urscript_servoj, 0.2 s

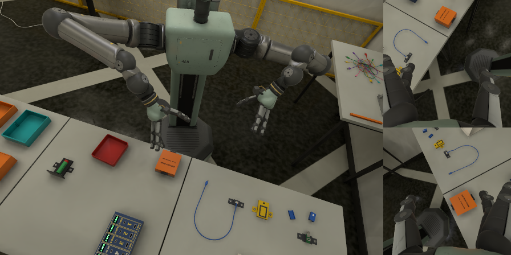R joints 135 59 -122 131 -38 8 -146, 509 -105 246, 39 58 -72, 73 -67 -14, 126, tips 0 -76 145, 23 103 129, 0 74 147, -23 103 129. L joints 79 73 -44 133 -81 25 166, 427 200 257, 22 -54 -81, -97 -17 -15, 126, tips 0 76 145, 23 -103 129, 0 -74 147, -23 -103 129. Torso joints 670. Base. Camera 975 -137 969, -56 11 -82, 5 99 11
servoj([2.3495, 1.0311, -2.1344, 2.2805, -0.6572, 0.1352, -2.5492]) # right
rq_move(0) # right
set_thumb([0.000, -0.076, 0.145]) # right
set_index([0.023, 0.103, 0.129]) # right
set_middle([0.000, 0.074, 0.147]) # right
set_ring([-0.023, 0.103, 0.129]) # right
servoj([1.3734, 1.2684, -0.7613, 2.3255, -1.4083, 0.4332, 2.9050]) # left
rq_move(0) # left
set_thumb([0.000, 0.076, 0.145]) # left
set_index([0.023, -0.103, 0.129]) # left
set_middle([0.000, -0.074, 0.147]) # left
set_ring([-0.023, -0.103, 0.129]) # left
set_torso([0.670])
set_base([0.000, 0.000, 0.0000])

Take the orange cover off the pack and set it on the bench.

servoj([2.3501, 0.9526, -2.1667, 2.3111, -0.6955, -0.0089, -2.3866]) # right
set_thumb([0.000, -0.075, 0.145]) # right
set_index([0.023, 0.102, 0.130]) # right
set_ring([-0.023, 0.102, 0.130]) # right
servoj([1.4713, 1.1337, -0.9910, 2.2466, -1.3471, 0.3617, 2.8652]) # left
set_base([0.000, 0.000, -0.0002])
